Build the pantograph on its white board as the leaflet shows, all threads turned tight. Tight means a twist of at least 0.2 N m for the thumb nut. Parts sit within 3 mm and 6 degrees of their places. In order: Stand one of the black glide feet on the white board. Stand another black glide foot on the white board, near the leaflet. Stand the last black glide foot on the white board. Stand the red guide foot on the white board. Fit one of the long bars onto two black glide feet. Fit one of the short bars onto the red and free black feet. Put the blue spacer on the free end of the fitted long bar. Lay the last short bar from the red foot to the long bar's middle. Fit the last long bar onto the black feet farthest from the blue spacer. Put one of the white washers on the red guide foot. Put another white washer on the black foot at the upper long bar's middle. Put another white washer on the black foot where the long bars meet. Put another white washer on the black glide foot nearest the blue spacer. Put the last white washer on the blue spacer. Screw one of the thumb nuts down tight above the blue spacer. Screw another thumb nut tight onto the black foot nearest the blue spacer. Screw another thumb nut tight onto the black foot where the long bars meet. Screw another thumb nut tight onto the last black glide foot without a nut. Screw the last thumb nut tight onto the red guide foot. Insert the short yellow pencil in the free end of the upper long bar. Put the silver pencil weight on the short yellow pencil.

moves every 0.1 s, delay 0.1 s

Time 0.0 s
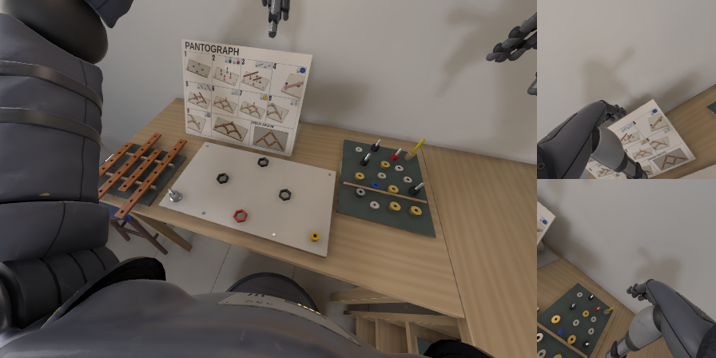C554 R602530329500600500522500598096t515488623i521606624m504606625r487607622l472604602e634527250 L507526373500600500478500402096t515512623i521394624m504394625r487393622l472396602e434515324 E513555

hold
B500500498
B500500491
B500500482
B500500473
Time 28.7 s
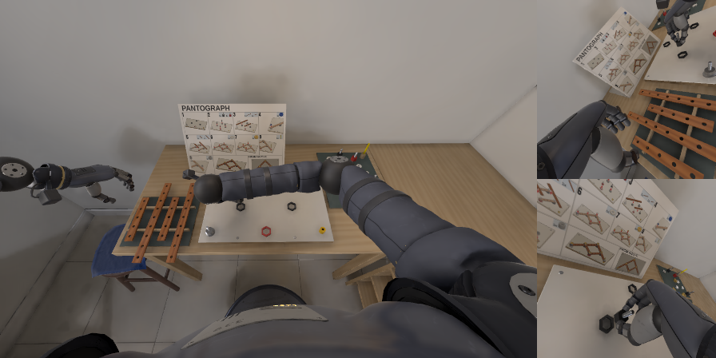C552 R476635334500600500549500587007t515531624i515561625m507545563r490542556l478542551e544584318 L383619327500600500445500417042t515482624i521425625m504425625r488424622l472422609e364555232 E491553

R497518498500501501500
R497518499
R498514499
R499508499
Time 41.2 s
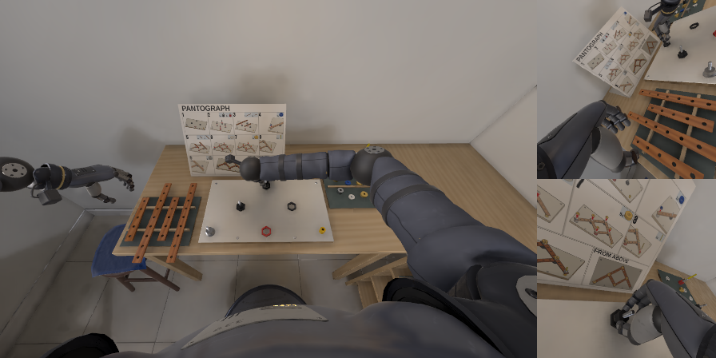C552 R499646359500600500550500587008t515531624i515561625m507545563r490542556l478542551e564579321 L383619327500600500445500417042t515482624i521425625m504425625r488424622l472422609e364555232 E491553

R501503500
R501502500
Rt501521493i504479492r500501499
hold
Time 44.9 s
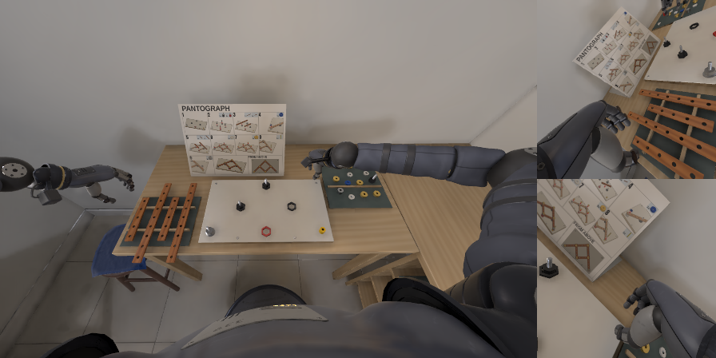C552 R549633362500600500472500596019t515523624i515571626m506544574r490540566l479539560e621557296 L383619327500600500445500417042t515482624i521425625m504425625r488424622l472422609e364555232 E491553

R540500503500482500500
R539500502500481500500
R538500503500482500500
R536500503500484500500
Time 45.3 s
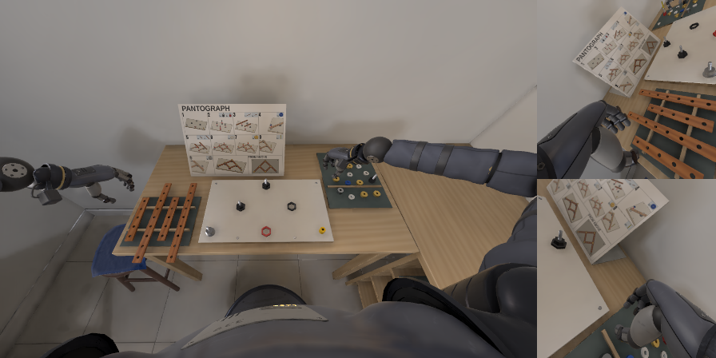C552 R567633363500600500447500585019t515523624i515571626m506544574r490540566l479539560e628553286 L383619327500600500445500417042t515482624i521425625m504425625r488424622l472422609e363555232 E491553

R535500502500484500500
R535500502500483500500
R536500502500482500500
R537500502500481500500
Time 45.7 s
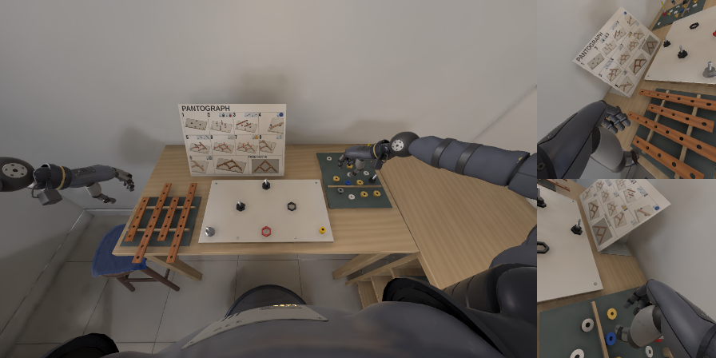C552 R583633365500600500428500569019t515523624i515571626m506544574r490540566l479539560e630554283 L383619327500600500445500417042t515482624i521425625m504425625r488424622l472422609e364555232 E491553

R539500502500481500500e498503504
R539500503500481500500e495503510 Le500497500
R538500504500481500500
R538503503500481500500
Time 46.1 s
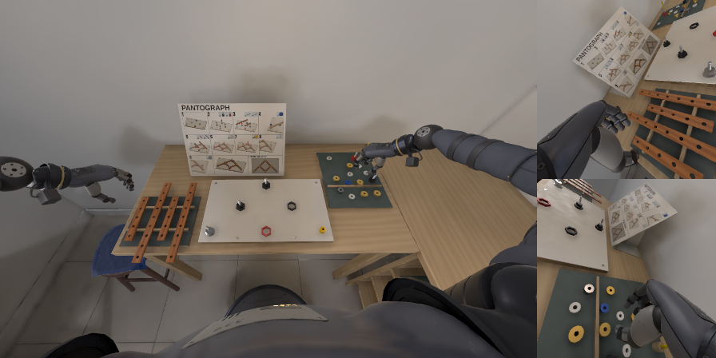C552 R600633366500600500411500546019t515523624i515571626m506544574r490540566l479539560e628556286 L383618327500600500445500417042t515482624i521425625m504425625r488424622l472422609e363554232 E491553

R534504502500484500500
R525506501500488500500
R515508501500493499500
R506507501500497499500
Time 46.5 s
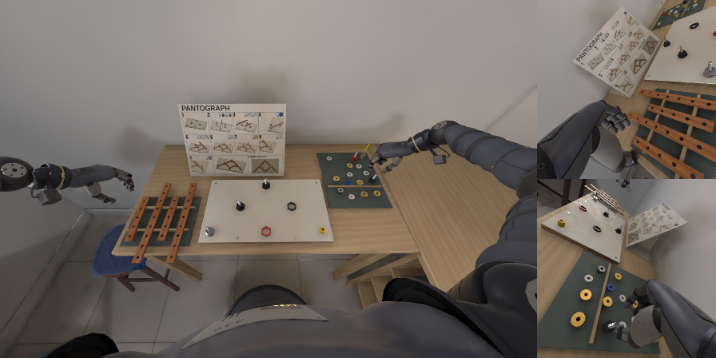C552 R613635367499600500403499526019t515523624i515571626m506544574r490540566l479539560e623561293 L383619327500600500445500417042t515482624i521425625m504425625r488424622l472422609e363554232 E491553

R502505500
hold
R500501500
hold
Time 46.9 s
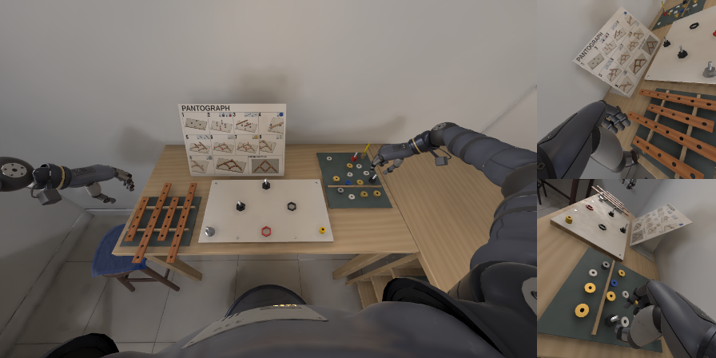C552 R614637367500600500403500525019t515523624i515571626m506544574r490540566l479539560e622562294 L383619327500600500445500417042t515482624i521425625m504425625r488424622l472422609e363554232 E491553

hold
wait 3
R499507499
R499515499500499500500
R499521499
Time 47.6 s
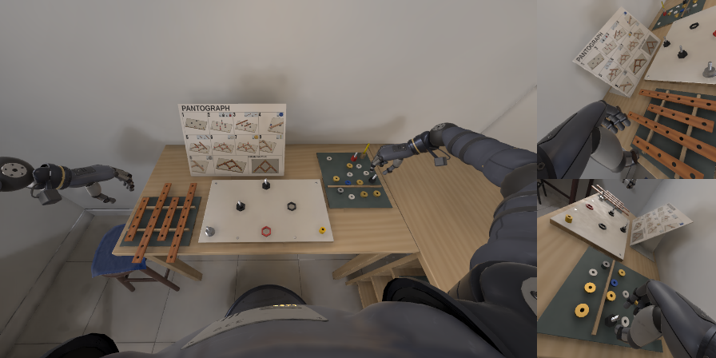C552 R614639367500600500403500524019t515523624i515571626m506544574r490540566l479539560e621563295 L383619327500600500445500417042t515482624i521425625m504425625r488424622l472422609e363554232 E491553

R499523500500499500500
R499518500
R499511500
R500506500
